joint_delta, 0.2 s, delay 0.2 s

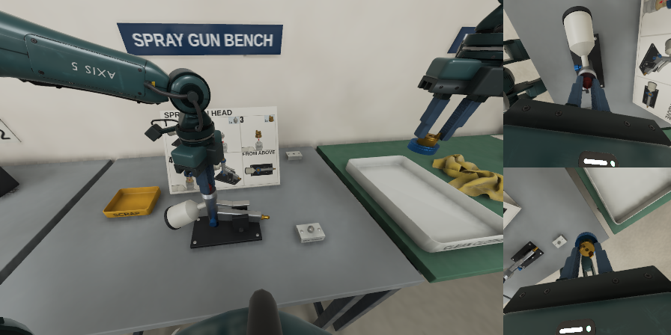R joints 131 56 -104 88 -67 111 -134, 440 -335 316, 0 1 -100, -22 -98 -1, 28. L joints 137 29 -127 109 -54 70 -44, 406 125 184, 0 0 -100, 97 -25 0, 16. Torso joints 363. Base. Camera 116 5 455, 80 4 -59, 5 -100 0

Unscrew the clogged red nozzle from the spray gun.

R499499500499500499500473 L499497497496502500999484 B500500500
